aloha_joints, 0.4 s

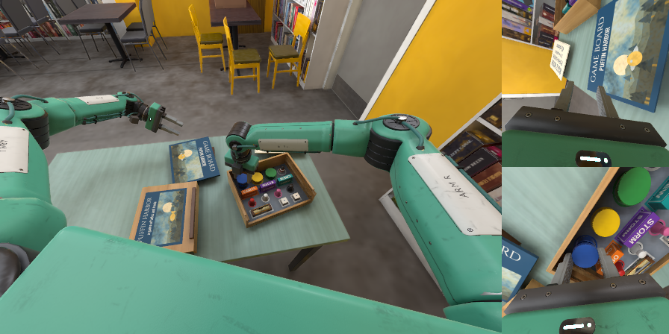R joints 85 -2 -104 82 -94 75 -84, 520 139 66, 0 0 -100, -19 -98 0, 46. L joints 89 55 -123 52 -7 77 -12, 669 462 130, 11 -85 -52, -26 48 -84, 41. Torso joints 656. Base. Camera 130 20 641, 61 13 -78, 22 -98 0
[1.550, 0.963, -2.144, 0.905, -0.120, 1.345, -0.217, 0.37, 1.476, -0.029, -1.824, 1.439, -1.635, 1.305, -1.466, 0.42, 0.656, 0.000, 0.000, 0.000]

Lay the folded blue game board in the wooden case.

[1.452, 0.969, -2.113, 0.762, -0.271, 1.580, -0.201, 0.37, 1.475, -0.029, -1.824, 1.437, -1.634, 1.305, -1.468, 0.37, 0.657, 0.000, 0.000, 0.000]
